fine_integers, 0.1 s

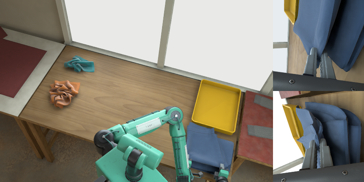R 598 -208 63, 75 49 -45, -37 -24 -89, 7. L 481 -28 65, 75 49 -44, -37 -23 -90, 7. Base. Camera -290 -355 1780, 41 43 -81, 75 -66 3
59835,-20806,6312,-18393,9942,-6132,661,48059,-2817,6528,-18292,9989,-6129,727,0,0,0

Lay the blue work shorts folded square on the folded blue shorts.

59429,-21185,5945,-18389,9951,-6144,623,47730,-3159,6300,-18278,9977,-6124,529,8,9,-3
